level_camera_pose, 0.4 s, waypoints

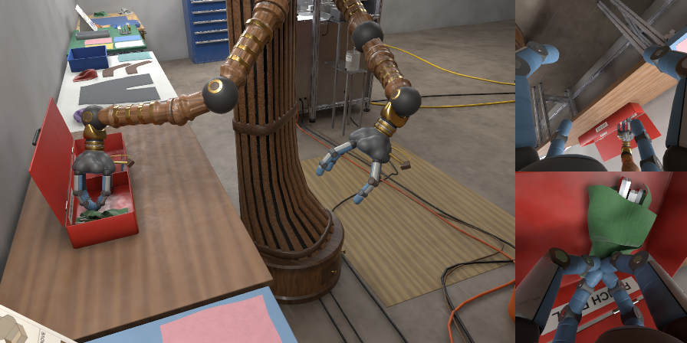R -551 701 999, -7 88 -46, -45 -44 -77, 5, tips 0 -14 174, 10 1 172, 0 10 173, -7 -2 171. L 233 608 959, -57 81 -15, 29 2 -96, 160, tips 0 89 179, 90 0 179, 0 -90 179, -90 0 179. Base. Camera 1599, -2 51 86, 100 3 0
R362675500493588454455456423005t500500500i500500500m500500500r500500500 L558652490443581485529502404160t500500500i500500500m500500500r500500500 B500500500

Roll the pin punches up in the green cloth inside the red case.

R362674498488591459456458420000t500513492i483500488m500483488r513502491 L558652490443581486528503404159i501500499m500501500r500500499 B500500499
